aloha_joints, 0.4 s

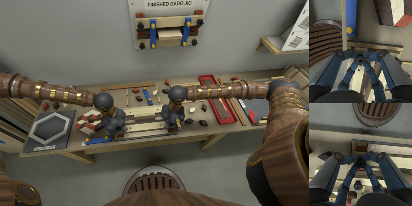R joints 54 73 -113 134 61 -87 35, 437 -154 49, -1 0 -100, 64 76 -1, 28, tips 0 -23 179, 24 -2 179, 3 25 178, -23 1 179. L joints 46 92 -123 134 66 -65 -36, 439 167 50, 0 0 -100, 63 78 0, 28, tips 0 24 180, 24 -1 179, -1 -24 180, -24 1 179. Torso joints 442. Base. Camera 107 -9 784, 55 -7 -83, -13 -99 0
[0.797, 1.602, -2.155, 2.345, 1.155, -1.142, -0.624, 0.14, 0.000, 0.024, 0.180, 0.024, -0.001, 0.179, -0.001, -0.024, 0.180, -0.024, 0.001, 0.179, 0.937, 1.266, -1.980, 2.337, 1.071, -1.510, 0.610, 0.14, 0.000, -0.023, 0.179, 0.024, -0.002, 0.179, 0.003, 0.025, 0.178, -0.023, 0.001, 0.179, 0.442, 0.000, 0.000, 0.000]

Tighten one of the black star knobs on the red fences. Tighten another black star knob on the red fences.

[0.781, 1.623, -2.166, 2.345, 1.162, -1.118, -0.756, 0.07, 0.000, 0.011, 0.174, 0.010, 0.003, 0.172, 0.003, -0.007, 0.171, -0.008, -0.003, 0.171, 0.956, 1.233, -1.964, 2.337, 1.063, -1.536, 0.739, 0.07, 0.000, -0.013, 0.173, 0.008, 0.006, 0.171, -0.003, 0.011, 0.171, -0.009, -0.006, 0.172, 0.442, 0.000, 0.000, 0.000]
